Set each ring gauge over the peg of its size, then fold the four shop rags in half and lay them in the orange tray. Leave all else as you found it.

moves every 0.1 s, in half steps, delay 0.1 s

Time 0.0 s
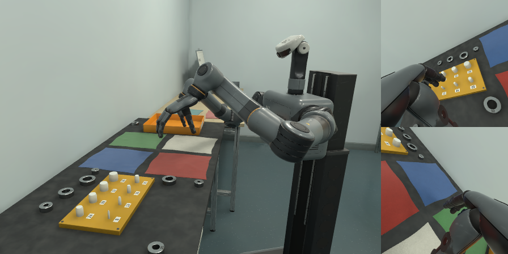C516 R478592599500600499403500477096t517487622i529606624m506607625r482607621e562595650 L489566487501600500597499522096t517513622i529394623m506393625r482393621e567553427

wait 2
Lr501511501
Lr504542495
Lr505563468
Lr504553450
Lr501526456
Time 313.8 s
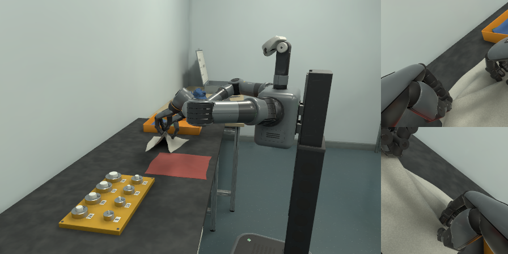C516 R474619630499600491400500507008t518539620i525562623m506567623r486565621e571554687 L467599595498600508596504474000t517460622i524452624m506452625r487452621e508550494

Rt499498501i500499500m500500501
Rt499497501i500500501m500498500r500499500
Rt500499500i500501500m500499500r500497500
Rt500503500i500499500m500498500
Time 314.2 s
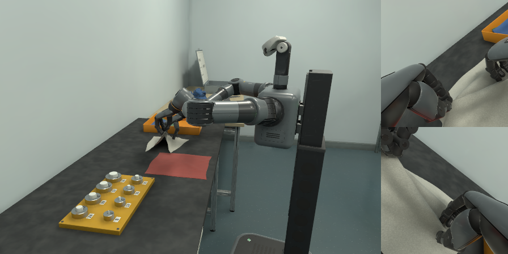C516 R474619630499600491400500507015t517533623i525562624m506567625r486563621e571554687 L467599595498600508596504474000t517460622i524452624m506452625r487452621e508550494

Rt500500501i500498500m500496500r500499500
Rt500504499i500497499m500498499r500498500
Rt500498501i500500501m500499500r500501500
Rt500503499i500499500m500499500r500497500
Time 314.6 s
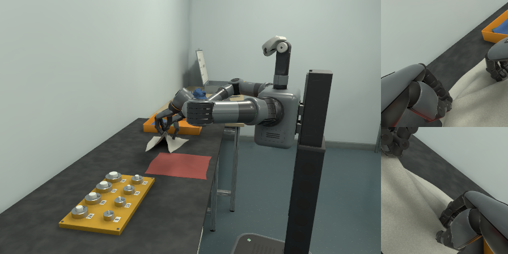C516 R474619630499600491400500507012t517534623i525561624m506563624r486561621e571554687 L467599595498600508596504474000t517460622i524452624m506452625r487452621e508550494

R502502499t501510497i500495499m500497499r500497500
Rt502521493i499489496m500494498
R500500500t500497501i500500501m500499500r500501500
Rt500495502i500502501r500499500
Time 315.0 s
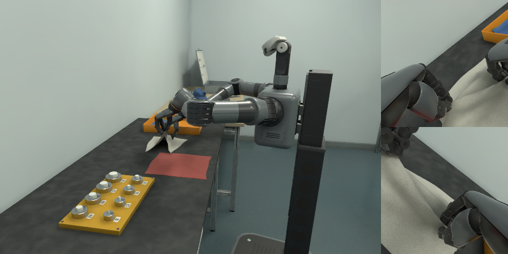C516 R474619630499600491400500507000t518543621i524557623m506560623r486558621e571554687 L467599595498600508596504474000t517460622i524452624m506452625r487452621e508550494

Rt500503499i500496499m500499500r500498500
Rt501514495i499491497m500496499r500497500
Rt502519492i499489496m500494498
Rt500493502i500503501m500498501r500501500
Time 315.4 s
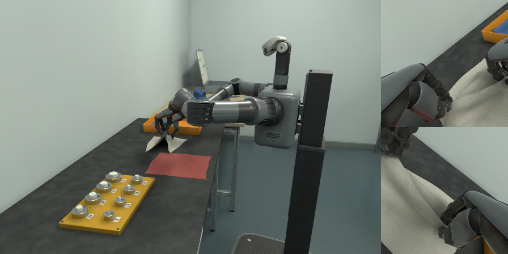C516 R474619630499600491400500507000t517543621i524557624m506558623r487556621e571554687 L467599595498600508596504474000t517460622i524452624m506452625r487452621e508550494

Rt500498501i500499500m500501501r500498500
Rt501506498i500495498m500499500
Rt502514495i499491497m500497498
Rt502515494i499491497m500496498
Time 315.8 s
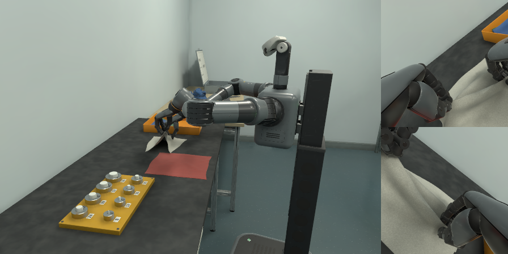C516 R474619630499600491400500507000t517542622i524556623m506558624r487555621e571554687 L467599595498600508596504474000t517460622i524452624m506452625r487452621e508550494

Rt503519492i499488496m500496498
Rm500496498r500499500
Ri499488495m500495498
Rt503519491r500499500
Rr500499500
Ri499487495
hold
R501496502e500490500 L500498500
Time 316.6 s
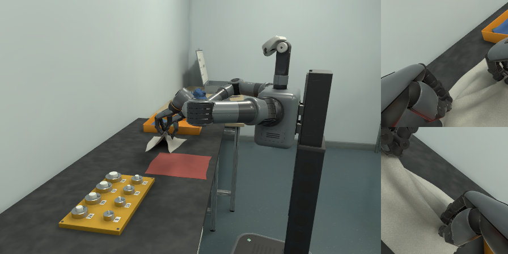C516 R474619630499600491400500507000t517544621i524556624m506557623r487553621e571554687 L467599595498600508596504474000t517460622i524452624m506452625r487452621e508550494

R501488504
R502480506 L500496500500502500500
R502476506
R500472508 L500494500502502499500
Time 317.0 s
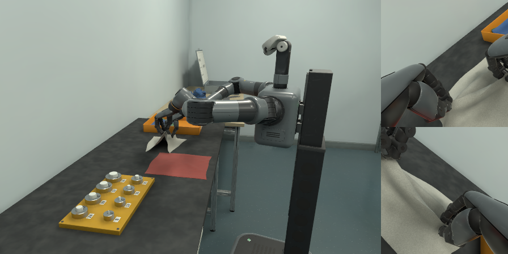C516 R474616631499600491400500507000t517544621i524556624m506557623r487553621e571552687 L467599595498600508596504473000t517460622i524452624m506452625r487452621e508549494

R502472508 L500494500
R502472508 L500494500500502500500
R502474508 L500494500500502500500
R500472508 L500496500502502499500
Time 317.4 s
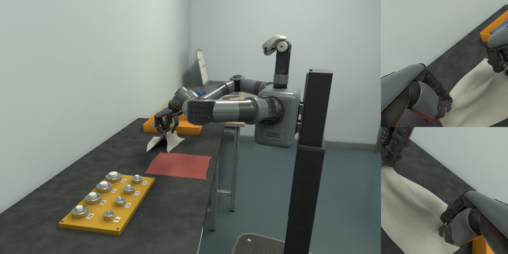C516 R474610633499600491400500507000t517544621i524556624m506557623r487553621e573549688 L467598595499600509596504472000t517460622i524452624m506452625r487452621e509549494

R502472506 L502496499
R502472506 L502494499500502500500
R504472505 L502488499
R504472505 L502484499
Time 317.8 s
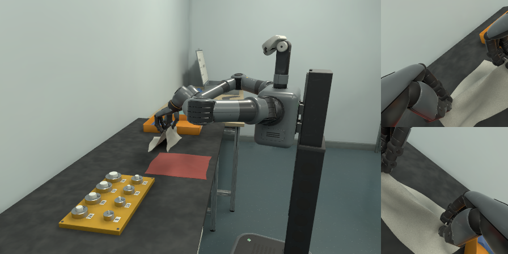C516 R475604634499600491400500507000t517544621i524556624m506557623r487553621e574546689 L467596595499600509596504471000t517460622i524452624m506452625r487452621e509549493

R503472503e506482500 L502480501
R501472502e503478497 L502478501
R501472504e504484499 L502476499
R503470503 L502476499
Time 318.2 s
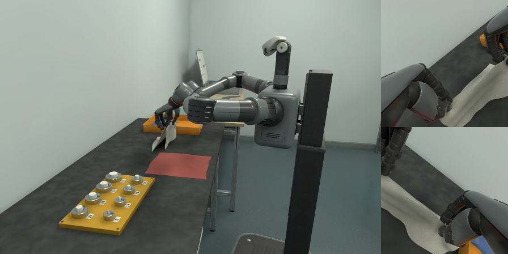C516 R475599635499600491400500507000t517544621i524556624m506557623r487553621e576542689 L467592595499600509596504471000t517460622i524452624m506452625r487452621e509548493

R502470501 L504478499
R502472501 L504478499
R502472501 L502476499
R502472501 L502476499
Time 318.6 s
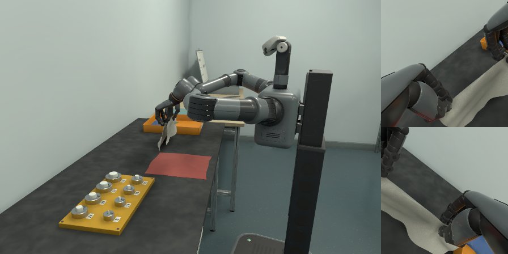C516 R476592635499600491400500507000t517544621i524556624m506557623r487553621e577540689 L468587595499600509595504470000t517460622i524452624m506452625r487452621e509545493

R502472501 L502476499
R503472503 L502478499
R503472503 L502478499e504482499
R502474501 L502480499e504482499
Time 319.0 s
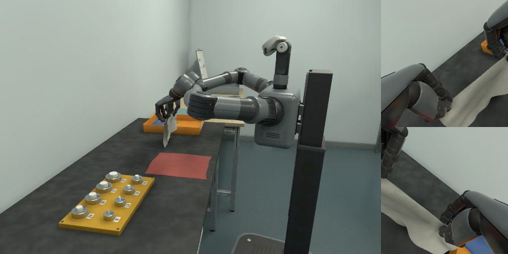C516 R476586636499600491400500507000t517544621i524556624m506557623r487553621e578538689 L468582595499600509595504471000t517460622i524452624m506452625r487452621e510544493

R502474501 L502480499e502492499
R502480501 L501484498
R502486501 L501488498
L500494500
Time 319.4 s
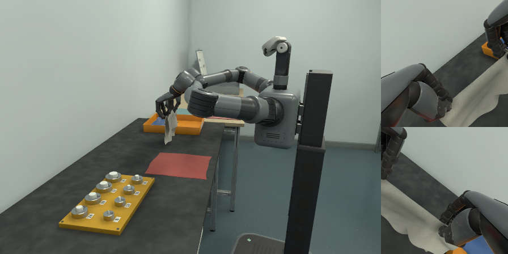C516 R477581636499600491400500507000t516544621i524556624m506557623r487553621e578536689 L469578595499600509596504471000t517460622i524452624m506452625r487452621e510541493

R500498500
hold
hold
hold
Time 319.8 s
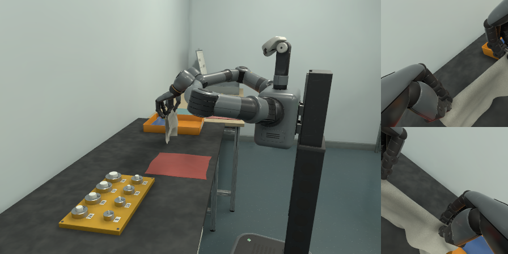C516 R476581636499600491400500507000t516544621i524556624m506557623r487553621e578535689 L469578595499600509596504471000t517460622i524452624m506452625r487452621e510541493

hold
hold
hold
hold
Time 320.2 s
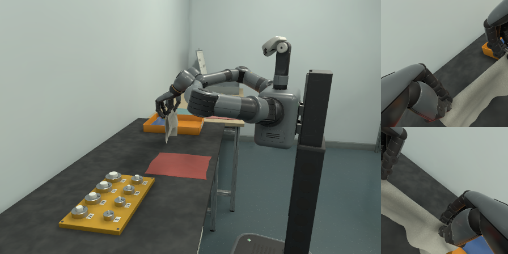C516 R476581636499600491400500507000t516544621i524556624m506557623r487553621e578535689 L469578595499600509596504471000t517460622i524452624m506452625r487452621e510541493

hold
hold
hold
hold
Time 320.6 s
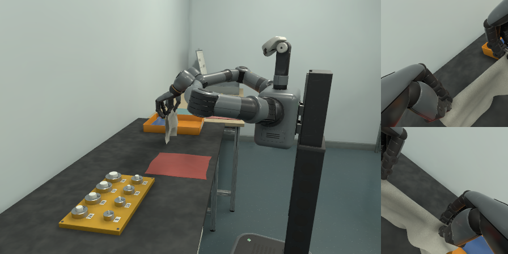C516 R477581636499600491400500507000t516544621i524556624m506557623r487553621e578535689 L469578595499600509596504471000t517460622i524452624m506452625r487452621e510541493

hold
hold
hold
R507492510e512492505 L506492507
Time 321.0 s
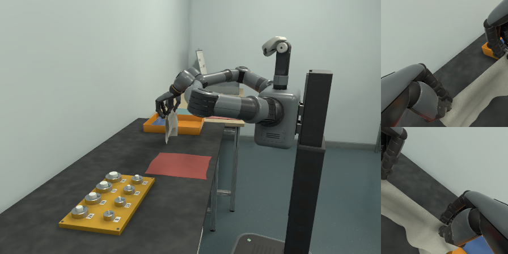C516 R476581636499600491400500507000t516544621i524556624m506557623r487553621e578535689 L469578595499600509596504471000t517460622i524452624m506452625r487452621e510541493

R514484519e521486509 L515486517
R521476530 L522478527
R527472536500498500500 L526474534500498500500
R528468540 L529474538
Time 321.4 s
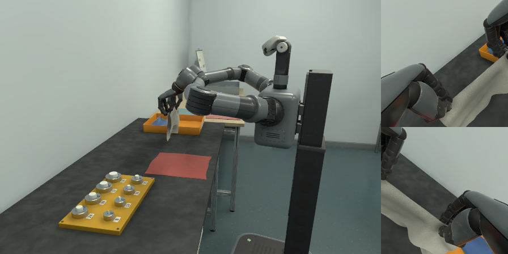C516 R480577640499600491400500507000t516544621i524556624m506557623r487553621e582533690 L472575600499600509596504471000t517460622i524452624m506452625r487452621e509540496

R525468539 L527472536
R525470539 L527474536
R526470541500498500500 L527474536
R527476544 L526480541500498500500
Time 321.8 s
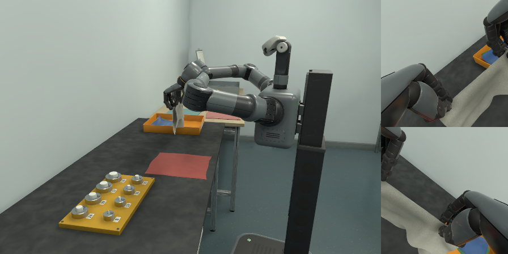C516 R485571648499600491400500506000t516544621i524556624m506557623r487553621e590532693 L478569608499600509596504471000t517460622i524452624m506452625r487452621e506538504

R524484547 L525486545
R520492550 L522494550
R519498553 L518498551499498498500e492490552
R517500553500498500500 L518500551
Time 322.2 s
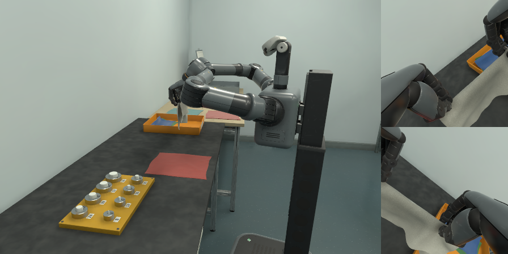C516 R491568660499600491400500505000t516544621i524556624m506557623r487553621e600532696 L484566619499600509596503473000t517460622i524452624m506452625r487452621e503536517

R517498553 L520500550
R519498553e532496504 L520500550
R519500553 L518500551
R519498553 L518500551
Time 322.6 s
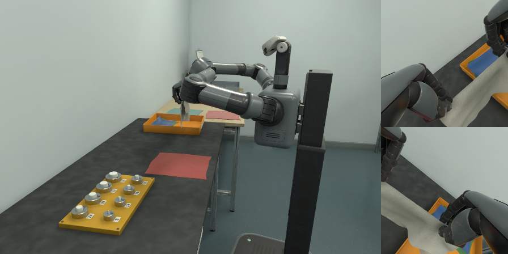C516 R494568670499600491400499504000t516544621i524556624m506557623r487553621e606532697 L487566629500600509596503473000t517460622i524452624m506452625r487452621e502535526

R517500553500498500500 L520502550500498500500
R517500553 L520502550
R519498553 L518500551
R518498551m500495498 L518500551e512490551
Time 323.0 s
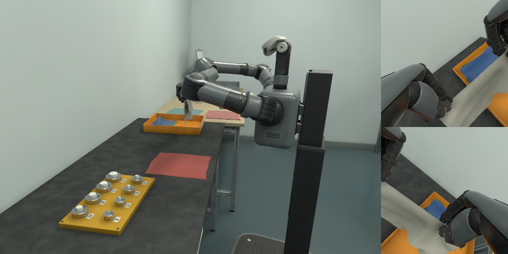C516 R498568682499600491400499503000t516544621i524556624m506557623r487553621e611532698 L492566641500600509597503474000t517460622i524452624m506452625r487452621e503535538

R518500551 L520500549
R517498553 L520502550499498498500
R517498553500498500500 L518500551
R517500553 L518500551
